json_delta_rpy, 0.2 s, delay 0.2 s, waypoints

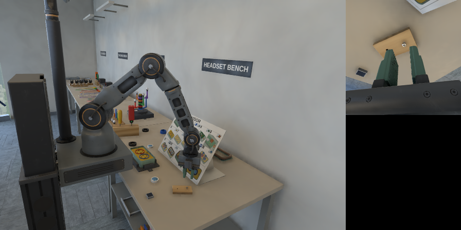R 404 -221 83, 0 1 -100, 72 -69 0, 23. Base. Camera -99 -869 610, 50 81 -29, 86 -51 5

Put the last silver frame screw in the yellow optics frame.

{"arm": {"position": {"x": 0.1, "y": 0.1, "z": -5.1}, "rotation": {"roll": -0.2, "pitch": -0.1, "yaw": -0.1}}, "base": {"forward": 0.2, "left": 0.0, "turn_left": 0.0}}
